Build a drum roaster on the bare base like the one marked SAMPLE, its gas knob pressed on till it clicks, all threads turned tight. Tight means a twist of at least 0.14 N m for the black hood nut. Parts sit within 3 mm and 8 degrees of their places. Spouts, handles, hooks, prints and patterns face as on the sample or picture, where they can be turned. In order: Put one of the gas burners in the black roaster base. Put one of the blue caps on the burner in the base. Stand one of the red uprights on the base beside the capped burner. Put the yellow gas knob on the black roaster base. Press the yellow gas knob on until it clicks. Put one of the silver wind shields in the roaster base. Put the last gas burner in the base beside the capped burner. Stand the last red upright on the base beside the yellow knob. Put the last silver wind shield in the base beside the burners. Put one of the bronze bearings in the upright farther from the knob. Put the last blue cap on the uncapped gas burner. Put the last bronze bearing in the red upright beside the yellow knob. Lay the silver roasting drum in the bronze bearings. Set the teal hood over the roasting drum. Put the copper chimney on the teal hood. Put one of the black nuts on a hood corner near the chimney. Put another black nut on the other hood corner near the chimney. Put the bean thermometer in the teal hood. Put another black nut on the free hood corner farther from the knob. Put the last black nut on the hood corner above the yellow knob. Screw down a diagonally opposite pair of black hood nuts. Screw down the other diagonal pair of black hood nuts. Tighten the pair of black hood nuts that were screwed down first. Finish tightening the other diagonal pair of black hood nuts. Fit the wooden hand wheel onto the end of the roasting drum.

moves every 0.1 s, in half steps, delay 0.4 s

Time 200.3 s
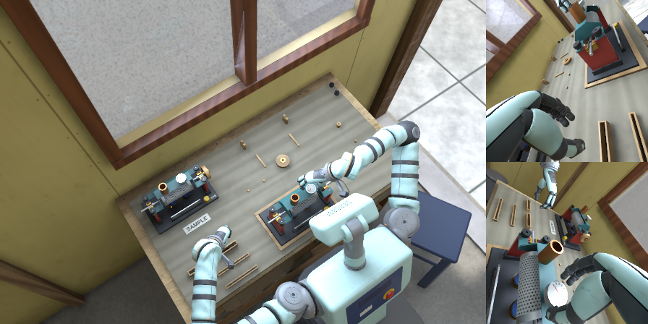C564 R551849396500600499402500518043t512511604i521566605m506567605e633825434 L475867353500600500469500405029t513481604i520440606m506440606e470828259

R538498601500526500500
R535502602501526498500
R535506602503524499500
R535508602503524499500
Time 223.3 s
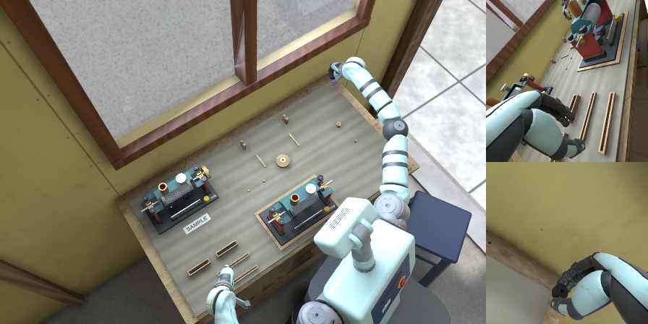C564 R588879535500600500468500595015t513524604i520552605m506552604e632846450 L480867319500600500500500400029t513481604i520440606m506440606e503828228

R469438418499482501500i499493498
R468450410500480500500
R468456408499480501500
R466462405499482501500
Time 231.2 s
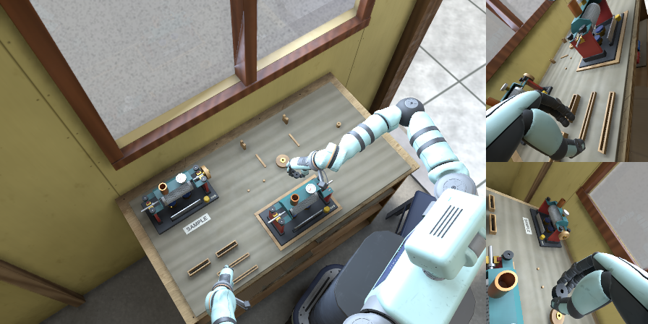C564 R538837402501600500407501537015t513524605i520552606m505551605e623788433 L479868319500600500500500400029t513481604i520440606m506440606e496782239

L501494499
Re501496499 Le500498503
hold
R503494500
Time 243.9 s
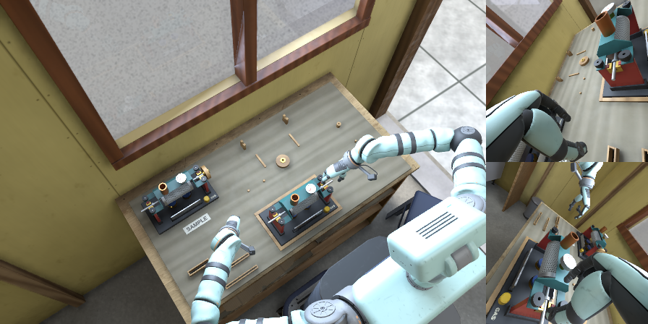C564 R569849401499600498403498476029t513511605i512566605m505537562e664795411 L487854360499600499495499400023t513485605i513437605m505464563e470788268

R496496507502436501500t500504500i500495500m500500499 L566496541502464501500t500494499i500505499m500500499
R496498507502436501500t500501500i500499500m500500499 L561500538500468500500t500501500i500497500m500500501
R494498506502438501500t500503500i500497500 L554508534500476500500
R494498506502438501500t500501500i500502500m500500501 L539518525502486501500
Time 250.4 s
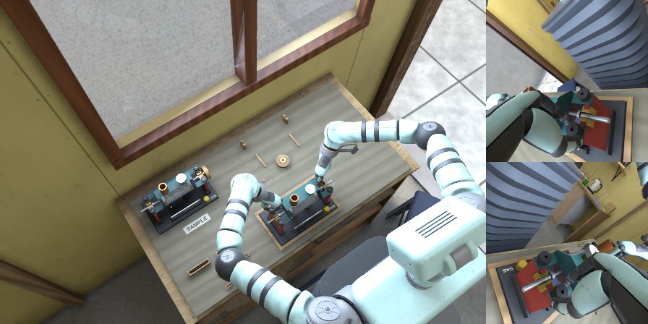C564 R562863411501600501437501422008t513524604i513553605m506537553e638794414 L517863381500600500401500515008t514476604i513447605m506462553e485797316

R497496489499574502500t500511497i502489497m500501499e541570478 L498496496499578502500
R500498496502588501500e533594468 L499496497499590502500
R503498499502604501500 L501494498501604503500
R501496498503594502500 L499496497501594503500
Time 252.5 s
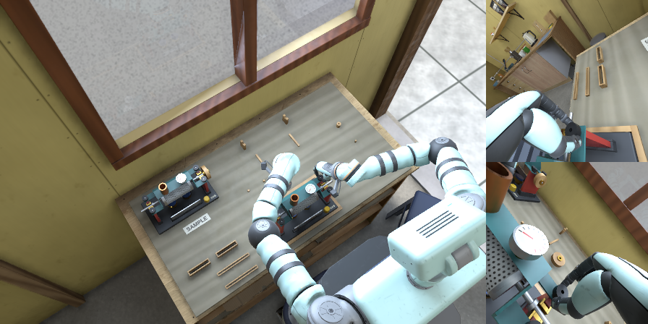C564 R562863411500600501433499574009t513524604i513553605m506538552e651808408 L517863381500600500531500595008t511475604i513447606m506462553e508797337

R500496496500408500500t499496500i500503500 L501496498501408498500t500504500i500496500
R499494497500414500500t500497500i500503500e471418529 L499498497501416498500t500502500
R500494500500420500500m500499503 L499498495500420500500
R499494502500422500500i500501500m500499506e473486507 L499498495500422500500t501501500m500501503
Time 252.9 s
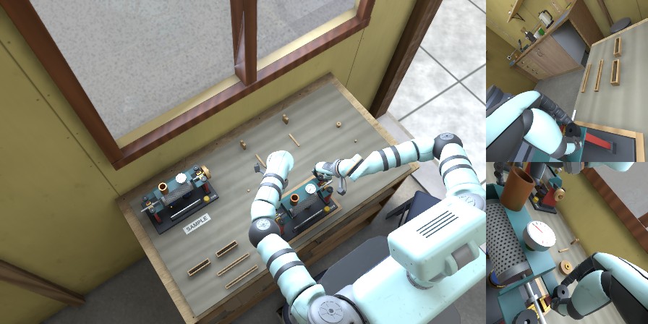C564 R562863411501600500413501549011t513523604i513555605m506538552e654802410 L517863381500600500500500600012t511477604i513445606m506462553e508796338

R498494499500420500500m500498506 L500498496501422498500m500500505
R499496495499410502500m500499506 L502496497503414499500m500500505e440502444
R500496496497402501500m500500505 L500496496502404501500m500500505
R501496494498398499500 L499498497501398498500t501500500m500500502
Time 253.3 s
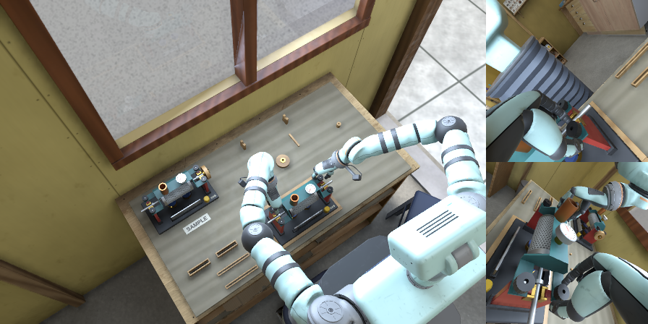C564 R563863411501600501401501485016t512520604i513559605m506538553e650787416 L517863381500600499438500578016t511480604i513441606m506462553e502796333

R499496495500396500500 L499498497501396498500m500500502
R499496495500394500500 L498498496501396498500m500500502e452490428
R500496496501396498500 L499498497502398501500
R503496499504402498500 L502498497502404501500
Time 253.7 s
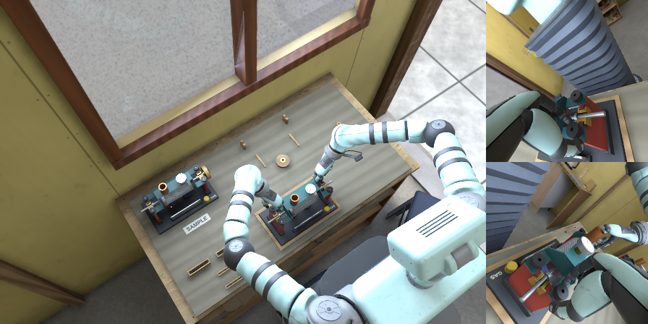C564 R562863411500600500432500427015t513519604i513559605m506536560e642793414 L518863381499600499403499522016t512480604i513440606m506463558e489797321

R503496499503408499500e421490477 L502496497503410499500m500500501e480470472
R503498499503410499500 L508496495501414498500e492514467
R504498500504408498500 L509498496501412498500e509568461
R503496499504406498500 L502498501502404501500m499500501e522582471
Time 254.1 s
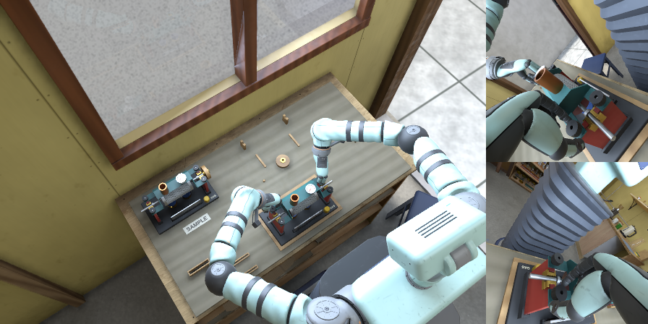C564 R562863410499600499504499400016t513519604i513559605m506536562e623795411 L517863381499600499416499446016t513480604i513440606m506463561e478794306

R503496499503400499500 L497496501501398503500
R503496499503404499500 L499494502502402501500
R504498500503424499500 L502496501502420504500
R503498499503448499500 L502498501501444503500
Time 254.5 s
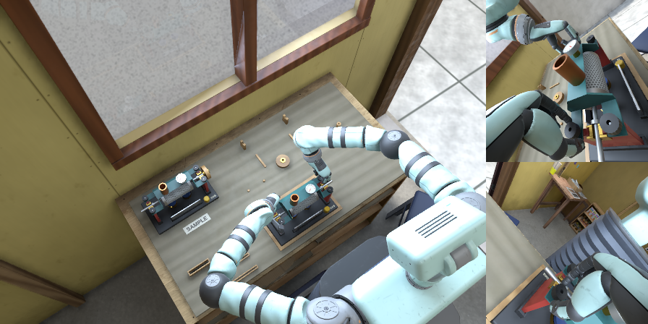C564 R562863411499600499568500426016t513519604i513559605m506536562e609794406 L518863381501600499468499405016t513480604i513440606m506463561e476797298

R503498499500474500500 L503498499499472502500
R501498498500492500500
hold
R501496498
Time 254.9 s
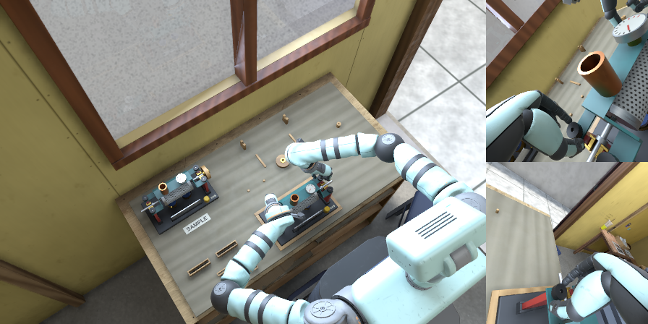C564 R562863411500600500599500486016t513519604i513559605m506536562e606794405 L517863381501600500536500407016t513480604i513440606m505463562e483811298

hold
hold
R504498500
hold
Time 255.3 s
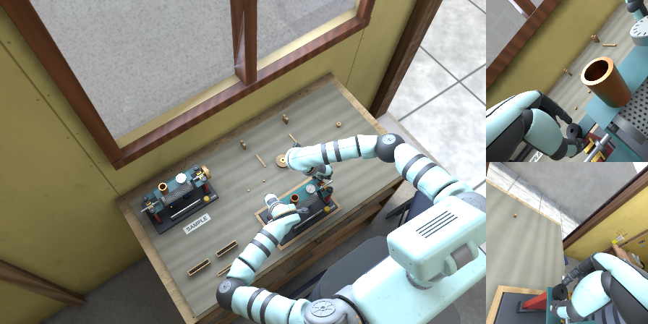C564 R562863411500600500600500498016t513519604i513559605m506536562e606795405 L517863381501600500547500412016t513480604i513440606m505463562e485814299

hold
R504498498500498500500t500501500i499499500 L501498498502496501500i500503499
R504498498500496500500t500505500i499495500 L501498498502494501500t500496500i500507499
R503498499500494500500 L503498499500494500500
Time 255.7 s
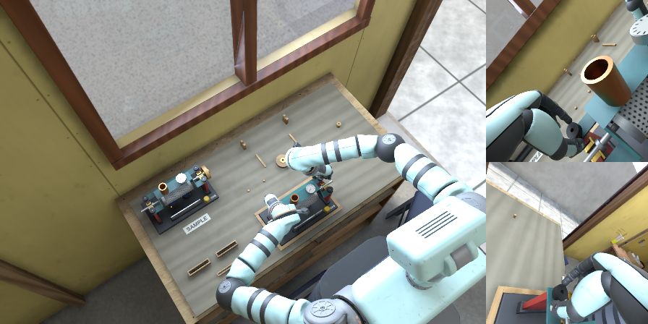C564 R562863411500600500600500498016t513519604i513559605m506536562e606795405 L517863381500600500547500412016t513480604i513440606m505463562e485814299

R503496499500494500500t500505500i500494500 L503498499500494500500t500496500
R501496498500498500500t500499500i501494500 L501498498499500502500t500501500i500504500
R501498498500504500500t500499500i501494500 L503496499500504500500t500498500i500502500
R503498499500506500500t500504499i500496499 L503496499500506500500t501494499i501505499m500500498
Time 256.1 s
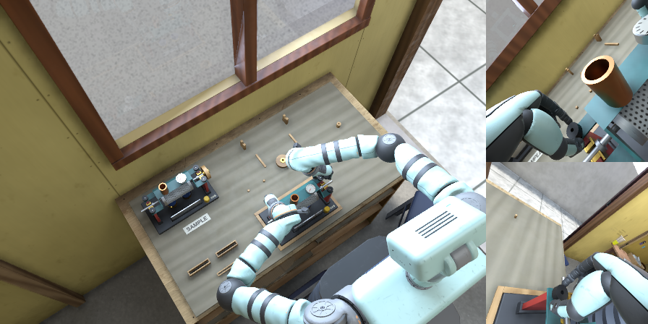C564 R563863411500600500600500500012t513521604i513557606m506536562e607795405 L517863381500600500550500413013t513479604i513444605m505463562e486814299

R503496499500510500500t501510498i501493498m500500498 L501498498500510500500t501494499i501503499m500500497
R501496498502528501500t502514496i502490496m500500497 L501498498500528500500t501493499i501505499
R501498498502552501500i502489496 L503498499500550500500t500494499i500506499m500500497
R501498498500580500500t502514497i502488496m500500497 L503498499500580500500i500507498
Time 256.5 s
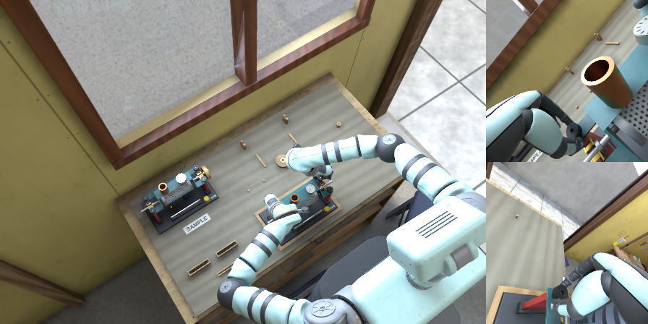C564 R563863411500600500600500500010t513521605i513553606m506536562e607795405 L517863381500600500549500413011t513479604i513446606m505463562e486814299

R501496498499600502500t502513497m500500497 L501498498498602499500t499493498i501508497m500500497
R501496498499600502500 L502498497498602499500t499492498i501509497e467416513
R504498500499594502500 L504496498501594498500t500491498i502510497m500500497
R504496500500590500500m500500497 L500496500501588498500t500490497i502512496
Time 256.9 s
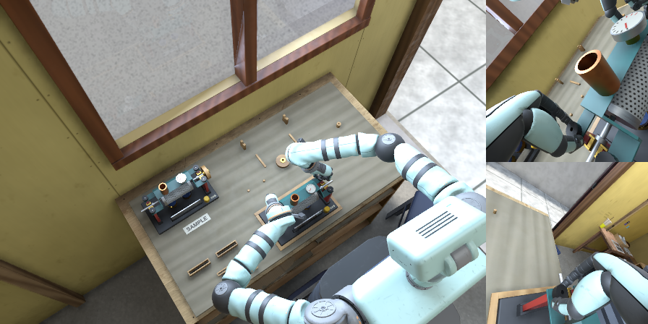C564 R563863411500600501595500470008t512524604i513552605m506537559e606794405 L517863381500600500522500402009t514476604i513447606m505463559e483811297

R504496498500590500500 L498496499500588500500i502513496m500500498
R502496497499592502500 L501496498500592500500m501500498
R503498499499600502500 L504496500499602497500
R503498499499610502500m500501498e599498521 L504496500499610497500
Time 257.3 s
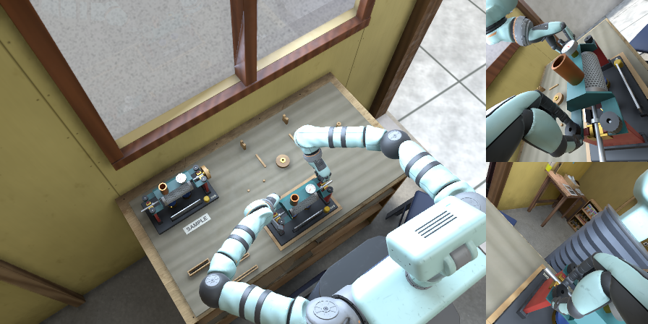C564 R562863411500600501550500413008t512524605i513553606m506537557e611794407 L517863381499600499450499413008t513475604i513447605m505463556e476795299

R503498499501614503500 L504494498498614499500
R503498499501614503500 L504494498498616499500
R504496500501612503500 L503496499500614500500
R504498500502610501500e549446511 L501496498499610502500
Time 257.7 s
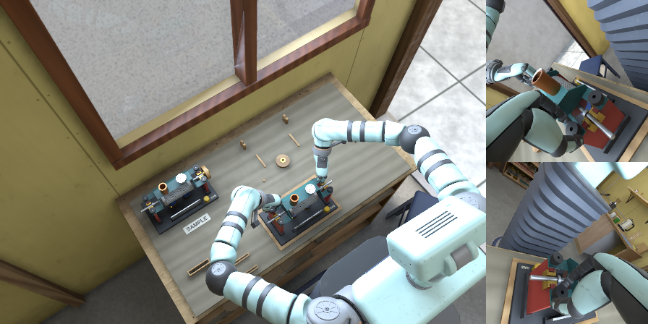C564 R562863411501600500478501402008t512524605i513552606m506537554e626795412 L517863381499600500405499469008t514476604i513447605m506463554e480796307

R501498498501598503500t503512497 L499494497499598502500
R500498493498582503500e524496498 L499494497499584502500
R499498490499574502500e539564481 L498496499499578502500t499492498i502511497m499499499
R501498494500584500500e534592469 L499496497501586503500t498493498i501510497
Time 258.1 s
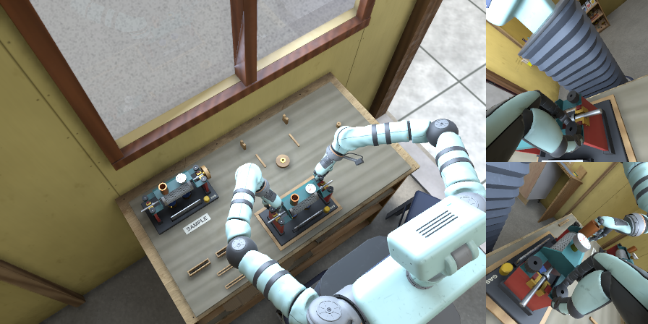C564 R563863411501600501412502453008t512525605i513553606m506538553e646791415 L517863381501600501414500551008t514475604i513447605m506463554e493797325

R504498498502602501500 L501494498501602503500t498492498i502511497e529490522
R501496498503596502500 L499494497499594502500t499491498i502513496
R499496497503576502500 L499496497499572502500
R499496497503544499500 L499496497502544501500
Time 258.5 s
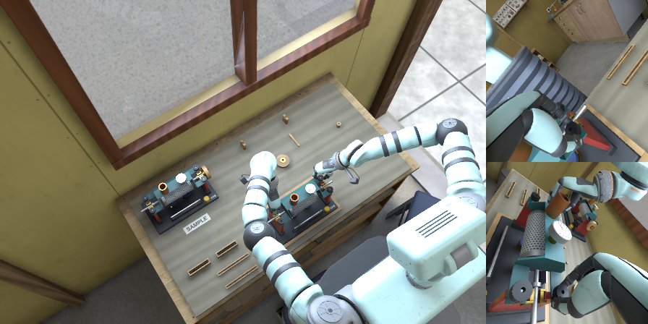C564 R562863411501600499401501516008t512525605i513553606m506538552e653790414 L517863381501600500463500593008t513475604i513446605m506462553e505796335

R499496497503516499500 L499496497
R499496497503504499500 Li502512496
L498496499499500502500
Lt501490497
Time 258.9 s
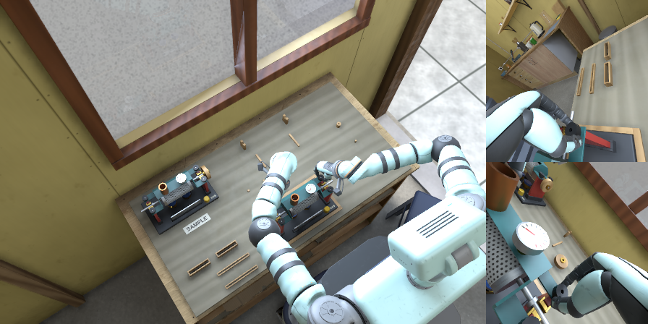C564 R563863411499600499430500571008t513525605i513553606m506538552e653806409 L517863381500600500524500597009t512475604i513447605m505462553e508795338

hold
hold
hold
R498496496
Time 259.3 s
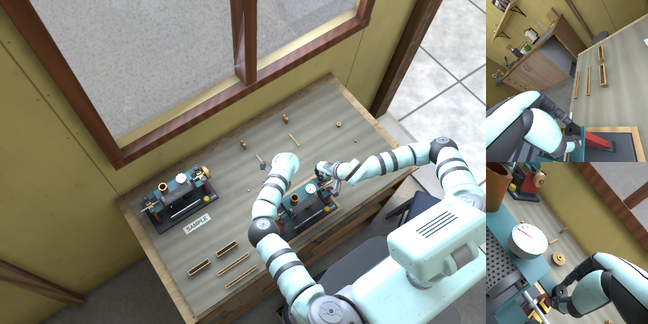C564 R563863411500600500432500574008t513524605i513553606m506538552e652808408 L517863381500600500528500596009t512475604i513447605m505462553e508796338

hold
R498498496
hold
hold
R499496497500496500500t503511497i501488497 L501496498501498498500t502491498i502511497
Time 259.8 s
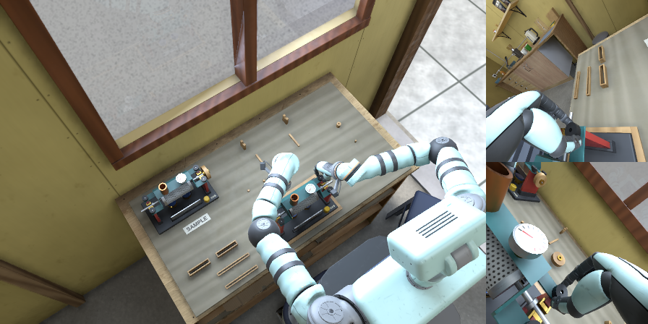C564 R562863411500600500432500574008t513524605i513553606m506538552e651808408 L517863381500600500528500596008t512475604i513447605m505462553e508796338

R499496497500494500500t501505499i500495499 L501496498501494498500t501496499i501505499
R499496497500494500500t500499500i501500500 L499496497500494500500t500501500i500499500
R499498497500490500500i501501500 L499496497500490500500
R499498497500472500500t500498500i501502500 L499496497500472500500t500502500i500499500
R499496497500450500500t500498500i500502500 L499496497500450500500t500503500i500499500
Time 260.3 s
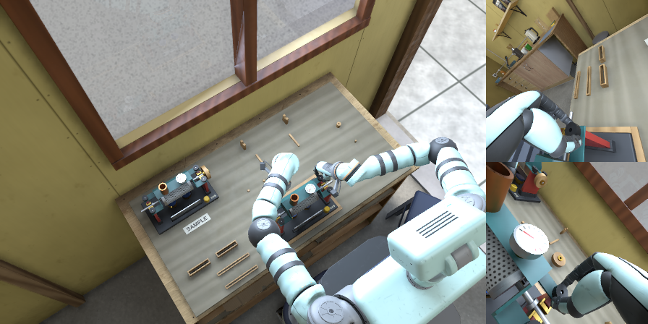C564 R562863411500600500431500573008t513524605i513553606m506538552e651808408 L517863381500600500527500596008t512475604i513447605m505462553e508796338

R502498497500422500500t500496500i500504500 L502496497502422501500t500504500i500497500
R501498494498400499500t499495499i499505499m500499504e498416531 L502496497502402501500
R499496497500402500500t499497499i499503499m500499505 L499498497501406498500t500502500
R499494502500416500500t499499500 L498498496501416498500m500501504
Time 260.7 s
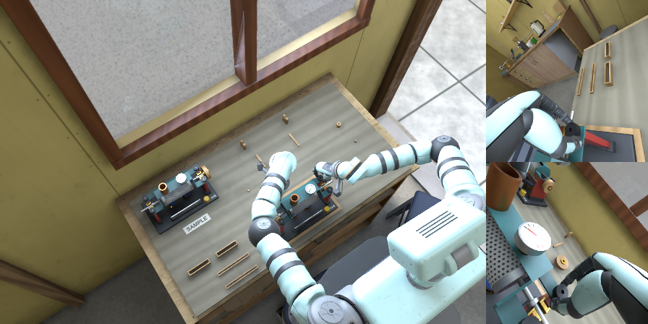C564 R562863411500600500423500564011t513523605i514555606m506538552e653806409 L517863381500600500515500599011t512477604i513444606m505462553e508795338

R499494502500420500500t500501500m500500505 L499498495501418498500t501500500m500502506
R498494499500408500500m500500505 L500496496501408498500m500501507e442500452
R499494495497396501500 L502498497501398498500
R500494493497390501500 L502498497501392498500m500500504
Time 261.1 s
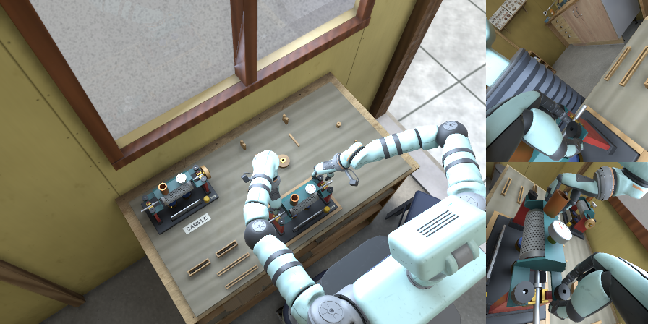C564 R562863410501600500400501503017t513518604i513559605m506537555e653791414 L517863381499600500452500588016t512480604i513442606m505462553e504795335

R500496493500386500500m499500501 L499498497501390498500m500500502e435498417
R499496495500384500500 L498496496503388499500m500500502
R500496496501388498500 L499498495503392499500
R502496497501402498500m500500501 L500496496503404499500
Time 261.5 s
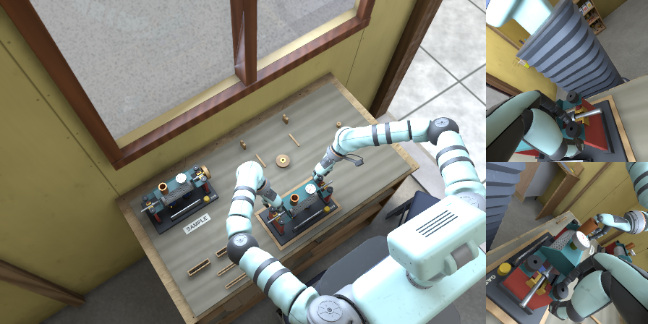C564 R562863411501600501421501439016t513519604i513559605m506536561e645791415 L517863381499600500407499536015t512480604i513441606m505463559e491795324

R504496498501416498500 L504498498502418501500m500500501e478450482
R503498499503424499500 L505498499500424500500
R504498500504424498500 L508496498499428497500e492500482
R504498500504426498500 L508496498501430498500e499566458
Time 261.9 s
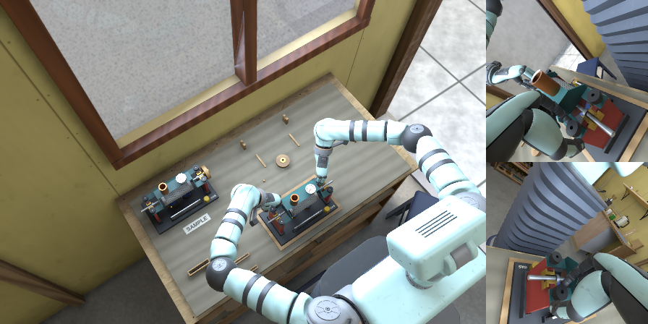C564 R562863411499600500494500400016t513519604i513559605m505536562e625795412 L517863381499600499411499454015t512480604i513441606m505464561e479793307

R501496498503426499500 L501498498502424501500
R502496497503412499500 L497496498502410501500
R503496499503398499500 L498496499502398501500
R503498499501410498500 L502496501503408502500
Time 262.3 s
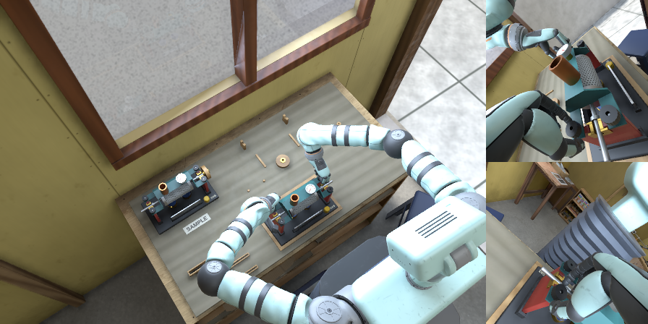C564 R562863411499600499553500415016t513519604i513559605m505536562e612795408 L517863381500600499452499412015t512480604i513441606m505464562e475786304

R503498499501434498500 L503496502502432504500
R503498499500464500500 L502498501501462503500
L501498498499486502500
L501498498
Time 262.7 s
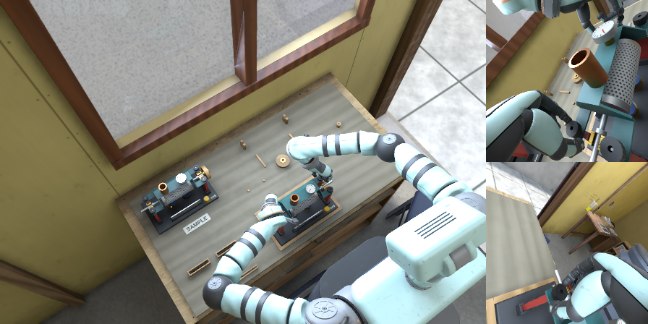C564 R562863411499600500594501466016t513519604i513559605m505536562e606795405 L517863381501600499516499401015t512480604i513441606m505464562e479802299

hold
R501496498502500501500
hold
R503498499t500505500i500496500 Lt500496500i500507499
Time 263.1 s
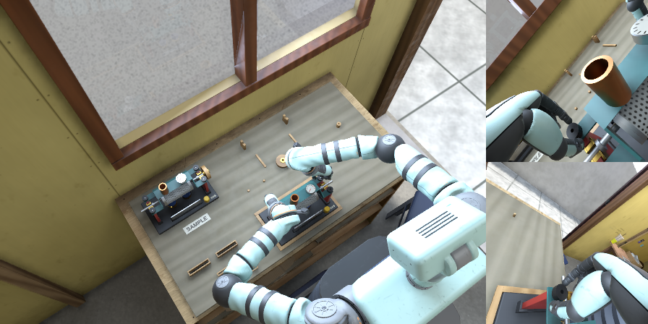C564 R562863411500600499600500498016t513519604i513559605m505536562e606795405 L517863381500600500547500412015t512480604i513441606m505464562e483809301

R504498500500496500500 L503498499500496500500
R503498499500494500500i500495500 L503498499500494500500t500496500i500506500
R503498499500494500500t500504500i500495500 L501498498500494500500t500501500i500504500
Rt500504500i500495500 Lt500498500i500501500
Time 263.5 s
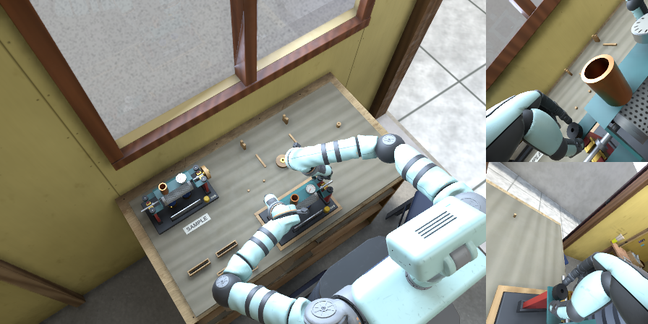C564 R562863411500600500600500498016t513519604i513559605m505536562e607795405 L517863381500600500547500412015t512480604i513441606m505464562e483809301

R503498499500502500500t500502499i500498499 Lt501494499i501505498m500500499
R503498499500504500500t500506498i501494498m500500498 L503496499500504500500t502488497i502509496m500500497
R502498497500506500500t501510497i502490497m500500497 L503496499500508500500i502510497
R502498497500516500500t501511497i502490497 L503496499500518500500t501488497i501510497m500500497
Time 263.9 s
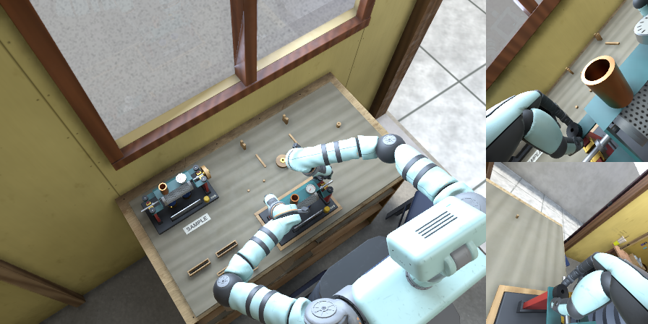C564 R562863411500600500600500501010t513523604i513555605m505536562e607796405 L517863381500600500550500414011t512478604i513446606m505464562e484810302

R501496498500536500500i502489497m500500497 L503496499500536500500i501510497m500500497
R501496498500562500500i501490497m500500497 L501498498500562500500
R501498498502592501500 L502498497500590500500m500500497
R501496498502602501500t502511497m500500497 L502498497500602500500
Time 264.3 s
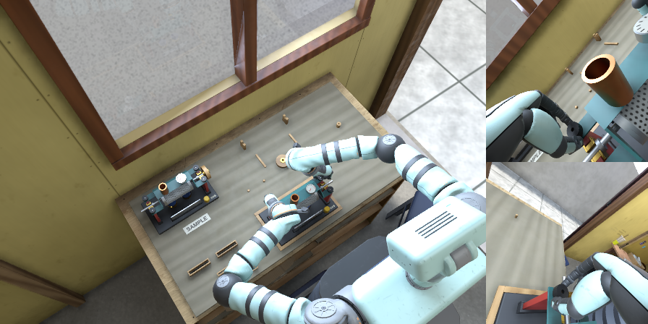C564 R562863411500600500600500499008t513524604i513554605m505536561e607796405 L517863381500600500548500412008t513477604i513448605m505464560e483809301

R503496499499590502500 L504498498498592499500e480418526
R504498500499580502500 L504496498498582499500t500490498i502512497m500500498
R504496500499576502500m500500498 L501496498500576500500
R503496499500576500500e546498520 L500496500500576500500e512516514
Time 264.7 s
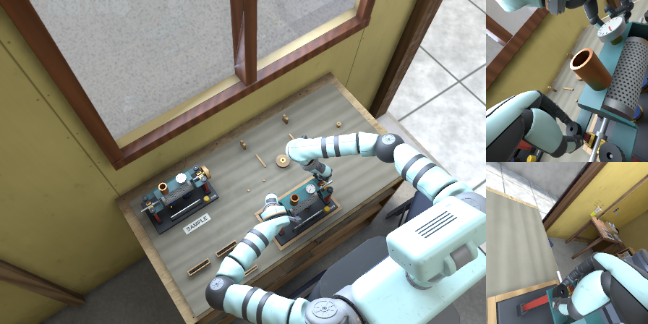C564 R562863411500600501589500454008t512525604i513553605m505536558e606794405 L517863381500600499504499400008t513476604i513447605m505463557e478802298

R502496497500578500500 L501496498500578500500i502512496m500499498
R501498498499586502500t503511497m500501498 L502498497499590497500
R501498498501600503500 L502498497499604497500
R503496499501610503500e599496517 L504498498500612500500t498490496
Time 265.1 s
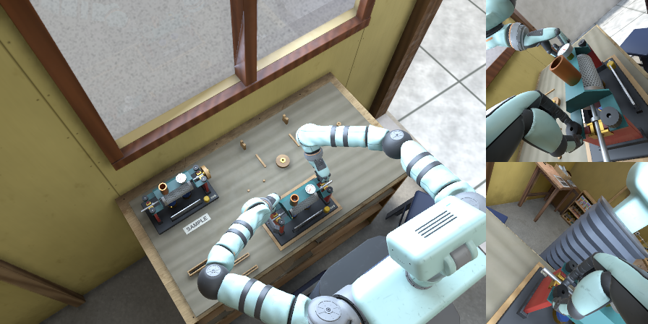C564 R562863411500600501542501409008t512525604i513553605m505536555e614795408 L517863381499600499443499418008t513476604i513447605m505463555e475787304

R504498500499614502500 L505496499500614500500
R504498500499612502500 L504496498499614502500
R503498499502604501500e560464508 L501496498499608502500
R501498498502598501500 L499496497499600502500
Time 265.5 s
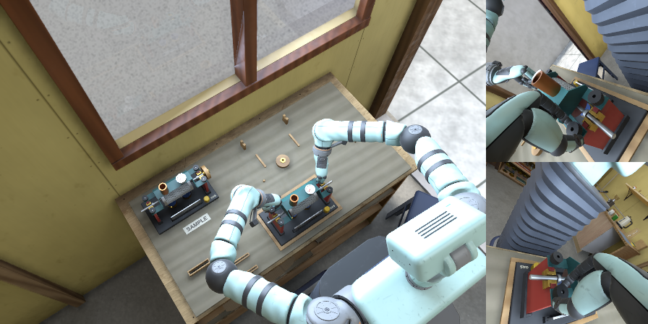C564 R562863411501600501476501403008t512525604i513553605m505537553e630795413 L517863381500600500404500472008t514476605i513448605m505462553e481795310

R500498496501586503500e526474504 L498496496501588503500
R499498490501576503500e535536488 L497496498501580503500
R498498492499580502500e539590470 L497496498500582504500
R501498498500598500500e525604461 L499496497500598504500
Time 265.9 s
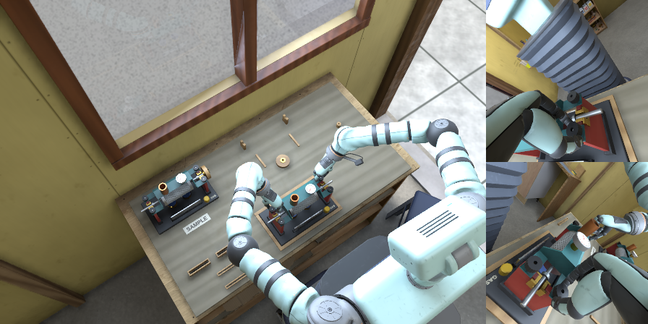C564 R562863411502600501411502454008t513525604i513553605m505537553e647790415 L518863381501600500415501553009t513476604i513447605m505462553e495796328

R503496499502604501500 L499496497501602503500e524492519
R500496500503586502500 L499496497501586503500
R498496499504560500500 L497494498501560503500
R499496497503532499500 L497496498501530503500t500493499i502511497
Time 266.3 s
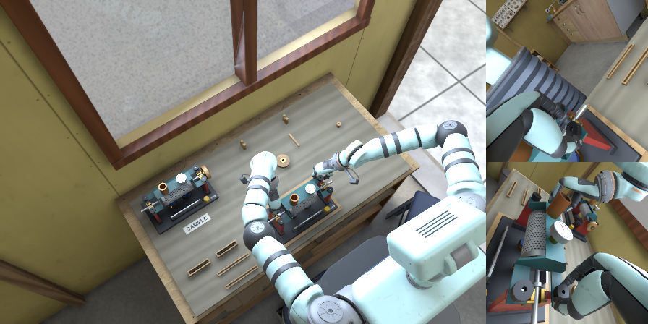C564 R562863411501600500401501515008t512525604i513553605m505537553e654795413 L517863381501600500464500593008t513475604i513447605m505462553e506796336

hold
hold
R501496498500502500500t502510498i501491498 L498496499500502500500t500492498
R499496497t501504499i500496499 L498496499500500500500t500496499i500505499
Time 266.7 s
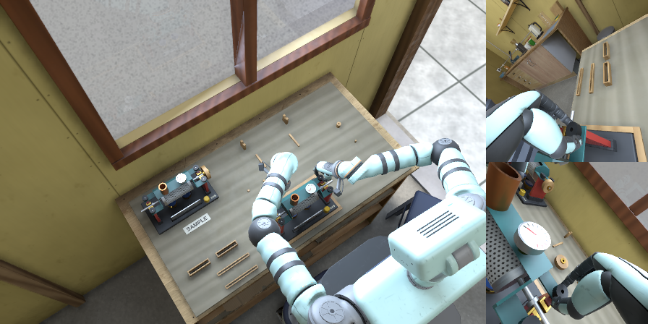C564 R562863411500600500429500571008t513525604i513554605m505537553e652810407 L518863381500600500526500597008t512475604i513447605m505462553e508795338

R499496497501482498500t500499500i500500499 L499496497500480500500t500501500i500499500
R499498497501456498500t500499500i500501500 L499496497502456501500
R499498497500428500500t500498500i500502500 L499496497502428501500t500502500i500499500
R500498496498406499500t500498500 L501498498500406500500t500503500i500499500
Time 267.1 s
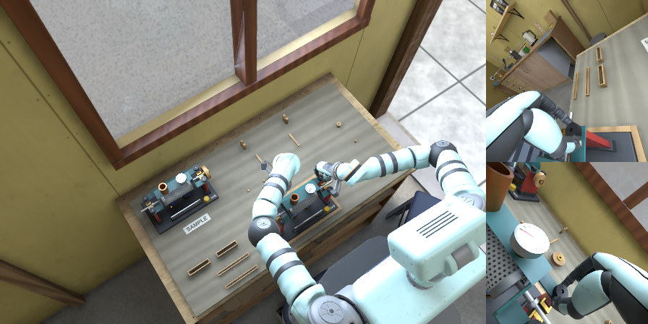C564 R562863411499600500433499574008t513525604i513554605m505537553e652811406 L517863381500600500531500595009t512476604i513447605m505462553e508795338

R502496497498402499500t500497500i501502500 L501498498500404500500t500504500i500497500
R501496498500406500500t500498500 L499498497500408500500t500502500i500497499
R500496500500410500500i500501500 L500496496501410498500t501501500
R497494501500412500500 L500496496503410499500e443516450
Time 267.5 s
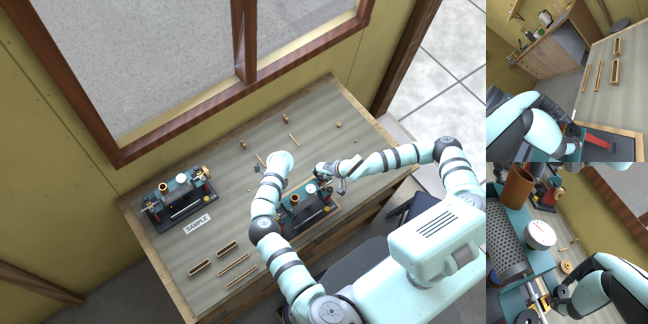C564 R562863411500600501413500550011t513523604i513556605m505537553e655805409 L517863381500600500499500600011t511477604i513445606m505462553e508794338

R498494496497408501500 L499498495502408501500i500499500m500501504
R500494493497400501500m500500502 L500498496501402498500m500501506
R500494493499396502500t500499500i500501500m500500505 L499496497501400498500m500501507
R500496496500394500500m500499507 L499498497503398499500m500500505e442500421
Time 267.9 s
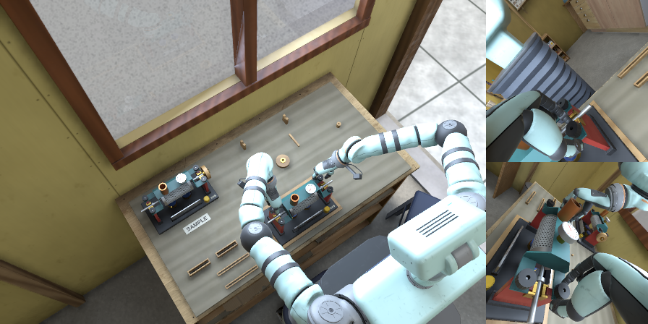C564 R563864411501600501402501480014t513521604i513558605m505537553e652791414 L518863381500600499433500575015t511480604i513442605m505462553e501795333

R500496496501394498500m500499506 L499498497503396499500m500500502
R499496497501396498500 L499498497503396499500m500500502
R501496498501400498500m500500503 L500498496502400501500m500500502
R504498498502406497500 L502496497502408501500
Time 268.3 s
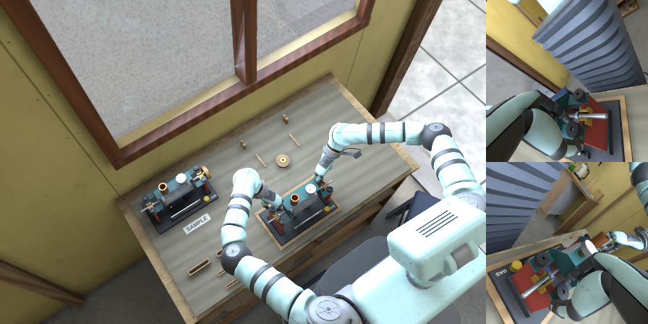C564 R562863411499600501441500419014t513521604i513558605m505537554e641796414 L517863381499600499401499510015t512480604i513441605m505464558e487798318

R504498498504410498500 L506496497501414498500e487494474
R503498499503406499500 L509498496501410498500e503552460
R503496499503402499500m500500501 L505498499502404501500e518582462
R503496499504398498500 L500496500503398502500
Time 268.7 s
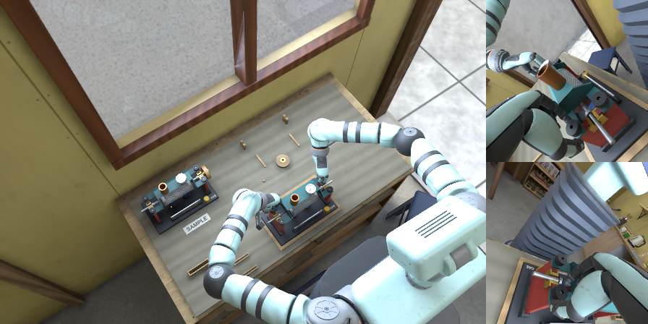C564 R562863411499600499515500401015t513520604i513559605m505536560e621796410 L517863381499600499423498437015t512480604i513441605m505464561e477794304

R503496499504400498500 L497494501503398502500
R504498500503416499500 L500496500502414501500
R504498500503440499500 L502496501501436503500
R503498499500468500500 L502498501501464503500
